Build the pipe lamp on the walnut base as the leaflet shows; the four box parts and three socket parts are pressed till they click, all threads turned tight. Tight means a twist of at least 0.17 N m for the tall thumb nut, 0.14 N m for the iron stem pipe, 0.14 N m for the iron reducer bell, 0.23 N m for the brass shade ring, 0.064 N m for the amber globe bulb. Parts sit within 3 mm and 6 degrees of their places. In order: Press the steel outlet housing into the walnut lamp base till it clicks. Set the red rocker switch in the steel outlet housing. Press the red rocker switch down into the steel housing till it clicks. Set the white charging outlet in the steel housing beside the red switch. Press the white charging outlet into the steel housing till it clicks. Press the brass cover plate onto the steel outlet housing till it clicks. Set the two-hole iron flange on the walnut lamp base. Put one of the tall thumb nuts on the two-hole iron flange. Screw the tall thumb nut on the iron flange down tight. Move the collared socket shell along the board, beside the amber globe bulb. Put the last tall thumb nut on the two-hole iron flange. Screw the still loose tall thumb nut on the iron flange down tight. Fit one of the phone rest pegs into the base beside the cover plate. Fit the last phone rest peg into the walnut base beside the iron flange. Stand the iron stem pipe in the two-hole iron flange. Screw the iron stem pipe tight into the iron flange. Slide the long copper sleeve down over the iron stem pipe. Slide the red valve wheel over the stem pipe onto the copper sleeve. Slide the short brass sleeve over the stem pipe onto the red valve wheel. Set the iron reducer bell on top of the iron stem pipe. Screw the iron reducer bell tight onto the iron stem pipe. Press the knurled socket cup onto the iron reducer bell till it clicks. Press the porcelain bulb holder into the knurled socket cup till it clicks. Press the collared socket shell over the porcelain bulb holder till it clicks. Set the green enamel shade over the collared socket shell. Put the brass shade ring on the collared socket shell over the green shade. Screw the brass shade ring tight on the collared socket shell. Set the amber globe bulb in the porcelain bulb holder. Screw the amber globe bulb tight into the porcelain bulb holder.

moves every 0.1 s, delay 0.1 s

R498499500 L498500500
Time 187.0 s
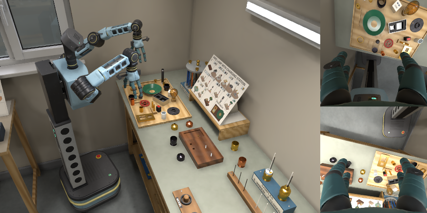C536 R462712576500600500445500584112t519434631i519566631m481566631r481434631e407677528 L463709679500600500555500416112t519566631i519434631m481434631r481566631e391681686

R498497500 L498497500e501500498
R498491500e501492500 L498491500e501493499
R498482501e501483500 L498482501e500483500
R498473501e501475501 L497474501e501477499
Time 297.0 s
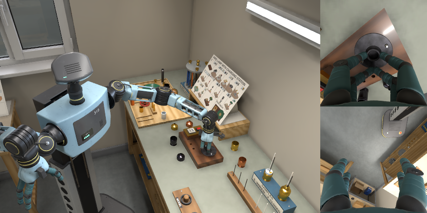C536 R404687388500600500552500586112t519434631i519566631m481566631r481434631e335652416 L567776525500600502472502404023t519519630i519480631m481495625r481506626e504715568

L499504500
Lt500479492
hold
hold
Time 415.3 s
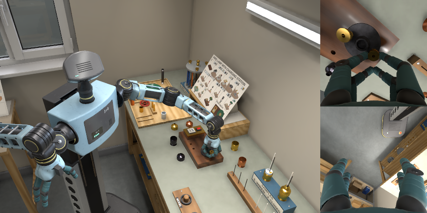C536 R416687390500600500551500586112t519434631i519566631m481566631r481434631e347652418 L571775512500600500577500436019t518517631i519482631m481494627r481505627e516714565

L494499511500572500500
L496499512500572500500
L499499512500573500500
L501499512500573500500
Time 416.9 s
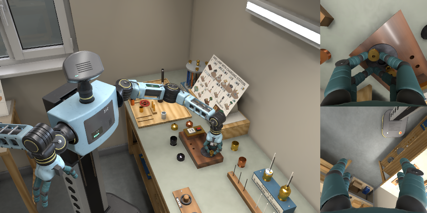C536 R416687390500600500551500586112t519434631i519566631m481566631r481434631e347652418 L576775520500600500407500536019t519518631i519483631m481494627r481505627e516710568

Li499524489
Li499524489
L499499501500498500500t500492498i499513496m500505498r500495498
L499499501500495500500t499500500i500499500m500501500r500501500
L497499501500485500500t500502500i500498500m500498500r500502500
L495499501500472500500t500504500i500496500m500496500r500504500
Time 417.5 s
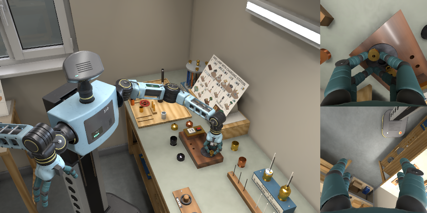C536 R416687390500600500551500586112t519434631i519566631m481566631r481434631e347652418 L576775520500600500406500533021t519519631i519481631m481493627r481507627e516710568

L492500501500456500500m500496500
L490500500500443500500
L488499499500434500500t500500499m500493502r500507502
L488499497500429500500t500499500m500491503r500510503
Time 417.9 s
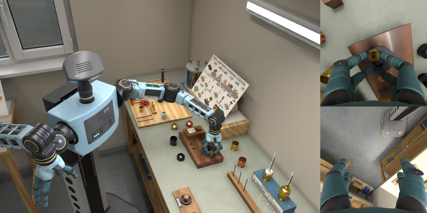C536 R416687390500600500551500586112t519434631i519566631m481566631r481434631e347652418 L574775520500600500401500484028t519522631i519478631m481489627r481510627e516711570

L489499495500427500500t500500501m500491503r500510503
L491499492500427500500t500501500m500493502r500508502
L493499491500427500500t500501500
L495500489500427500500m500497501r500503501
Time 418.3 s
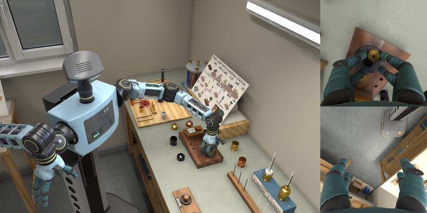C536 R416687390500600500551500586112t519434631i519566631m481566631r481434631e347652418 L571775519500600500437500423028t519522631i519478631m481481630r481519630e515712571

L497500489500426500500
L499499489500426500500
L502499490500427500500
L504499490500427500500
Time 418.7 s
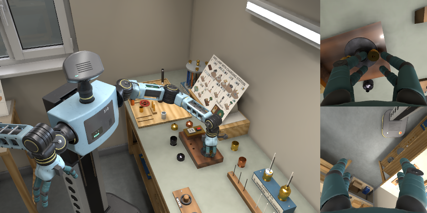C536 R416687390500600500551500586112t519434631i519566631m481566631r481434631e347652418 L570775515500600500526500403028t519522631i519478631m481478631r481522631e515714568

L507499492500427499500
L508499493500427499500
L509499495500427499500
L510499498500427500500
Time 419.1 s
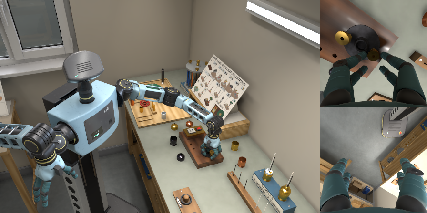C536 R416687390500600500551500586112t519434631i519566631m481566631r481434631e347652418 L572775512500600500589500454028t519522631i519478631m481478631r481522631e516715563

L510500500500427500500
L510499502500427500500
L510499504500427500500
L509499507500427499500
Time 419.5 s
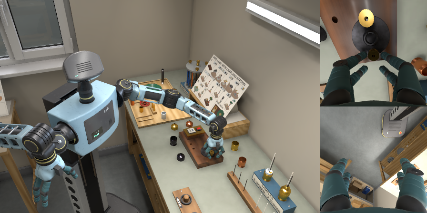C536 R416687390500600500551500586112t519434631i519566631m481566631r481434631e347652418 L576775511500600500597500526028t519522631i519478631m481478631r481522631e517715560

L507499509500427499500
L505500511500427499500
L503499512500427500500
L501500512499427500500
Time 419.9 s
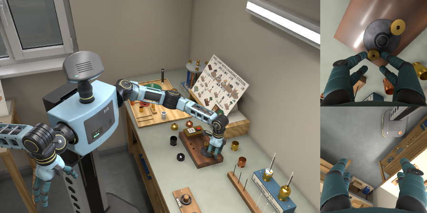C536 R416687390500600500551500586112t519434631i519566631m481566631r481434631e347652418 L579774514500600500536500593028t519522631i519478631m481478631r481522631e516716560

L499499511500433500500
L498499509500445500500
L498499507500462500500
L498500504500479500500
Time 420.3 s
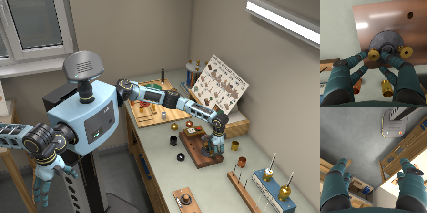C536 R416687390500600500551500586112t519434631i519566631m481566631r481434631e347652418 L579774518500600500465500594028t519522631i519478631m481478631r481522631e516717562

hold
hold
hold
hold
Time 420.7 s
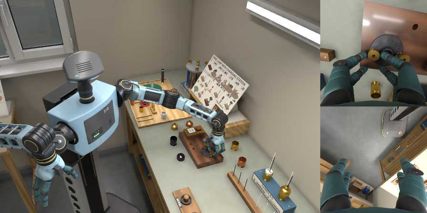C536 R416687390500600500551500586112t519434631i519566631m481566631r481434631e347652418 L579775518500600500453500588028t519522631i519478631m481478631r481522631e516717562

L500499499500506500500t500495500i500506500m500505500r500495500
L500499498500513500500
L501499496500527500500t500495500r500495500
L501499494499539500500t500501500i500500499m500505500r500495500
L500499492499552500500t500494498i500510497m500507498r500493498
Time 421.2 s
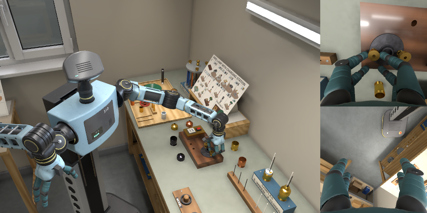C536 R416687390500600500551500586112t519434631i519566631m481566631r481434631e347652418 L579774518500600500465500594023t519520631i519481632m481482631r481518631e516717561

L498500491500561500500t500489496i500518493m500515494r500486494
L497499490500566499500t500484494i500524490m500519491r500481491
L495499491500568499500
L493499492500568500500t500484494i500524490
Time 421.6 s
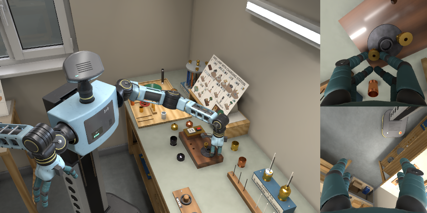C536 R416687390500600500551500586112t519434631i519566631m481566631r481434631e347652418 L579775514500600500537500593019t519518631i519483631m481494627r481506627e517716559

L492499493500568500500m500510495
L490499494500568500500i500524489
L489499496500568500500
L489499498500568500500
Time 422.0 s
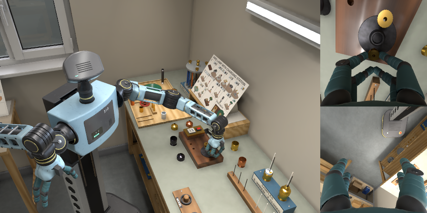C536 R416687390500600500551500586112t519434631i519566631m481566631r481434631e347652418 L576775511500600500592500540018t519518631i519483631m481494627r481506627e517715560

L489499501500568500500
L489499503500568500500
L489499505500567500500
L491499505500558500500
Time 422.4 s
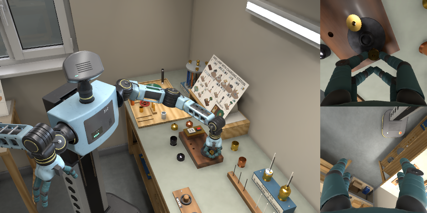C536 R416687390500600500551500586112t519434631i519566631m481566631r481434631e347652418 L573775511500600500596500473018t519517631i519483631m481494627r481506627e516715563

L494499505500546500500
L496499503500528500500
L498499502500514500500
hold
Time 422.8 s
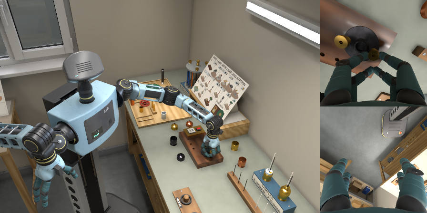C536 R416687390500600500551500586112t519434631i519566631m481566631r481434631e347652418 L571775513500600500566500425018t519517631i519483631m481494627r481506627e516714566

hold
hold
L500499500500497500500t500489496i500519492m500508496r500492496
L500499499500492500500t500496499i500507498m500503499r500497499
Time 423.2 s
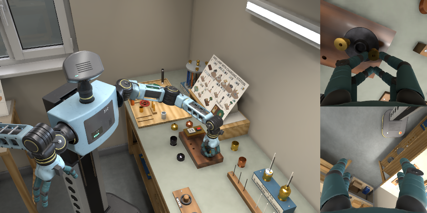C536 R416687390500600500551500586112t519434631i519566631m481566631r481434631e347652418 L571775513500600500563500423018t519517631i519483631m481494627r481506627e516714566

L502499498500479500500t500501500i500499500m500499500r500501500
L504499497500464499500t500503500i500497500m500497500r500503500
L506499496500448499500t500505500i500496500m500496500r500504500
L508500496500437500500
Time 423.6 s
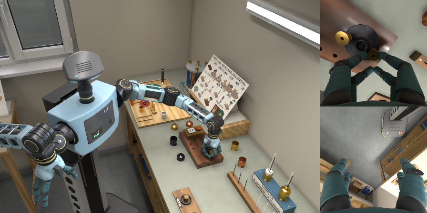C536 R416687390500600500551500586112t519434631i519566631m481566631r481434631e347652418 L572774512500600500581500442024t519520631i519480632m481492627r481508627e516714565

L510500498499430500500t500501500
L511499500500427500500m500493502r500507502
L510499503500426500500m500491503r500509503
L509499505500425500500m500490503r500509503
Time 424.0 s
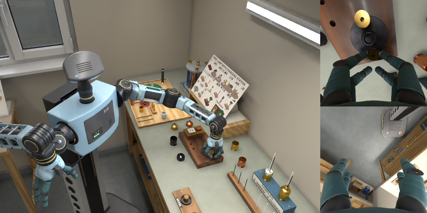C536 R416687390500600500551500586112t519434631i519566631m481566631r481434631e347652418 L576774511500600500596500527028t519522631i519478632m481486629r481514629e517715560

L508500508500425500500t500501500r500507502
L507499509500425500500m500495501e499506495
L505499510500426500500r500503501
L504499511500428500500
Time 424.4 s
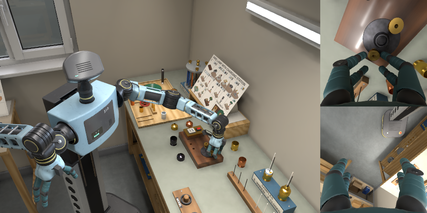C536 R416687390500600500551500586112t519434631i519566631m481566631r481434631e347652418 L578774514500600499542501591029t519523631i519477632m481479631r481521631e516716559

L501500511500438500500
L500500509500452500500
L499500506500471500500
hold
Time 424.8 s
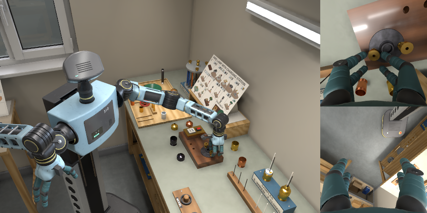C536 R416687390500600500551500586112t519434631i519566631m481566631r481434631e347652418 L579774517500600499486501599029t519523631i519477632m481478631r481522631e516717560

L499499501
hold
hold
Lt500496500i500506499m500504500r500495500
L499499500500505500500
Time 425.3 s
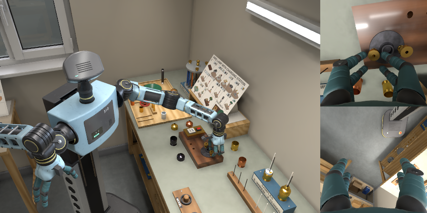C536 R416687390500600500551500586112t519434631i519566631m481566631r481434631e347652418 L579774517500600499479500598029t519523631i519478632m481478631r481522631e516718561

L500499499500512500500t500496501i500506500r500495500
L500499496500524500500t500496500i500501500m500504500r500495500
L500499494500535499500t500501500m500504501r500497500
L498500493500542499500t500496498i500507498m500504499r500495498
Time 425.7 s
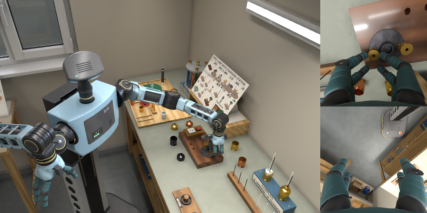C536 R416687390500600500551500586112t519434631i519566631m481566631r481434631e347652418 L579774516500600500495500600022t519519632i519481632m481483631r481516631e516717559

L498500493500544500500t499490496i500516494m500511495r500488494
L497500494500544500500t499484494i500523490m500518491r500481491
L496499494500544500500t500484494i500523490m500517492r500482492
L495499494500544500500t500484494i500523490m500511495r500489495
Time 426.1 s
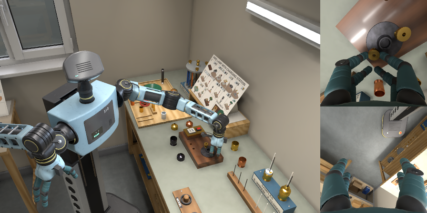C536 R416687390500600500551500586112t519434631i519566631m481566631r481434631e347652418 L579775514500600500544500590019t518518631i519483631m481493627r481505627e516716559

L494499495500544500500
L494499496500544500500
L493499496500545500500
L492499497500545500500
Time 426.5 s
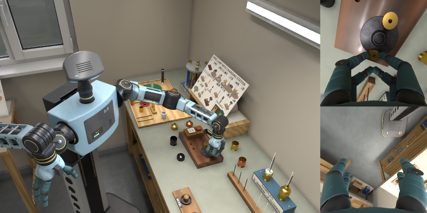C536 R416687390500600500551500586112t519434631i519566631m481566631r481434631e347652418 L577775512500600500578500562019t519518630i519483631m481493627r481504627e517716559

L492499498500545500500
L492499499500544500500
L492499500500544500500
L492499501500544500500
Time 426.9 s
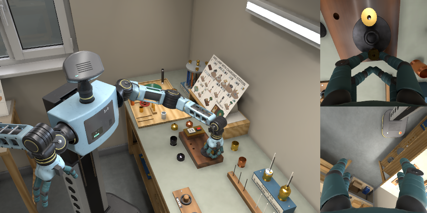C536 R416687390500600500551500586112t519434631i519566631m481566631r481434631e347652418 L575775511500600500600500509019t519518630i519483631m481493627r481504627e516715561

L492499502500545500500
L492499502500545500500
L492499504500545500500
L493499504500544500500
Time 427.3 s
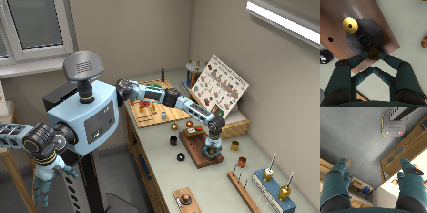C536 R416687390500600500551500586112t519434631i519566631m481566631r481434631e347652418 L572775511500600500591500459019t519518630i519482631m481493627r481504627e516715564

L493499506500544500500
L495499507500544500500
L496500508500544500500
L497500508500539500500
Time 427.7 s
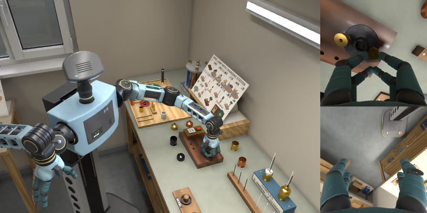C536 R415687390500600500551500586112t519434631i519566631m481566631r481434631e347652418 L570775512500600500565500424018t519517630i519482631m481493627r481504627e516714566

L499500507500533500500t500487495i499524489
L500500505500524500500
L499500504500517500500
L499499503500511500500
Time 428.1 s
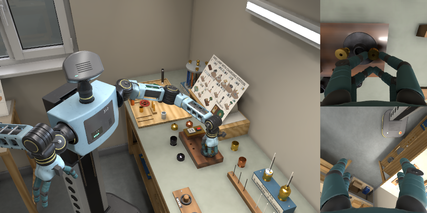C536 R416687390500600500551500586112t519434631i519566631m481566631r481434631e347652418 L570775514500600500528500404018t519517630i519482631m481493627r481504627e515714568

L499499502500509500500
L499499502500509500500
L499500502500509500500
L499500502500509500500
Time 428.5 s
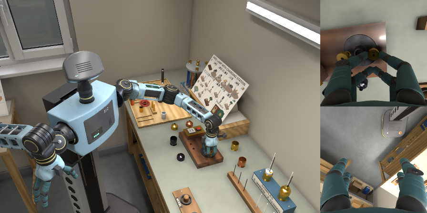C536 R416687390500600500551500586112t519434631i519566631m481566631r481434631e347652418 L569775515500600500519500402018t519517630i519482631m481493627r481504627e515713569

L499499502500509500500
L499499500500499500500
hold
hold
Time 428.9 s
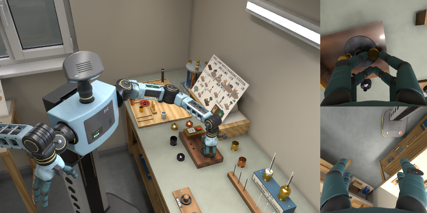C536 R416687390500600500551500586112t519434631i519566631m481566631r481434631e347652418 L569775515500600500511500401019t520517630i519482631m481493627r481504627e515713569

hold
hold
L499500501500501500500t499485495i500527487m500512494r500489494
L499500502500505500500t499481492i500533481m500518489r500482489
L499500503500511500500t499480491i500534480m500519488r500481488
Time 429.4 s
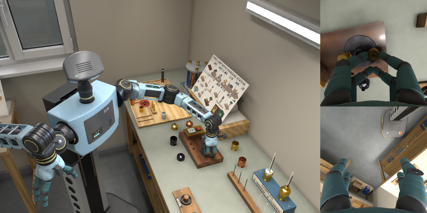C536 R416687390500600500551500586112t519434631i519566631m481566631r481434631e347652418 L569775515500600500515500401018t519517630i519482631m481493627r481504627e515713569

L499499503500515500500
L499499503500517500500m500519489
L499499503500513500500
hold
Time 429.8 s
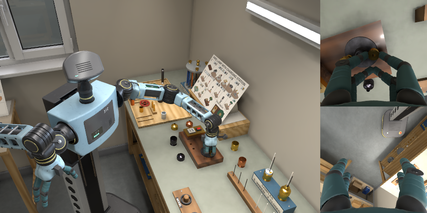C536 R416687390500600500551500586112t519434631i519566631m481566631r481434631e347652418 L569775516500600501502501400018t519517630i519483631m481494627r481504627e515713569

hold
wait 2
Lt499487496i500522491m500512494r500488494
Lt500498499i500504499m500502499r500498499
Lt500502500i500498500m500498500r500502500
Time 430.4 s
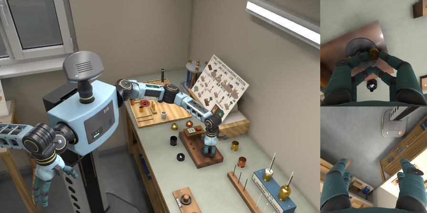C536 R416687390500600500551500586112t519434631i519566631m481566631r481434631e347652418 L569774516500600500496500400019t519518631i519482631m481493627r481505627e515713570

Lt500504500i500496500m500496500r500504500
Lt500505500i500495500m500492501r500510501
Lt499506500i500495499m500489502r500513502
Lt499503500i500497500m500489503r500513503
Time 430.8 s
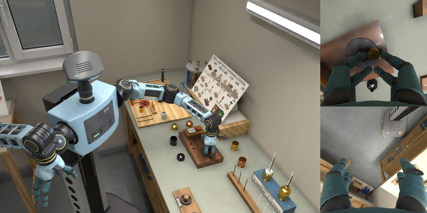C536 R416687390500600500551500586112t519434631i519566631m481566631r481434631e347652418 L569774516500600501495501400030t519523631i519477631m481486628r481513628e515713570

Lt499500501i500499500m500492503r500510503
Lt500499500m500494502
Lt500499500r500504501
hold
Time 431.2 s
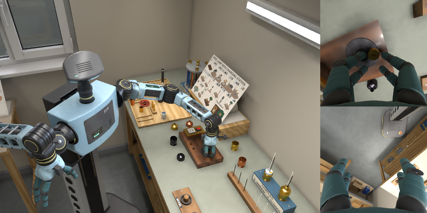C536 R416687390500600500551500586112t519434631i519566631m481566631r481434631e347652418 L569774516500600501495501400031t519524631i519476631m481478631r481522631e515713570

hold
L499496500
L499490500
L498482503
L494476509500502500500
L486475520500503500500
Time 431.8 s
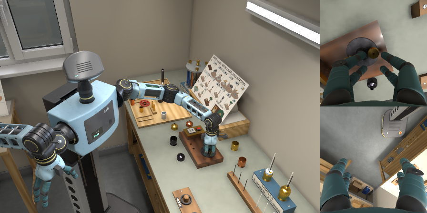C536 R416687390500600500551500586112t519434631i519566631m481566631r481434631e347652418 L569771516500600500495500400031t519523631i519476631m481477631r481523631e515711571

L476480535500505500500
L466486549500507500500
L459491560500508500500
L455494565500510501500
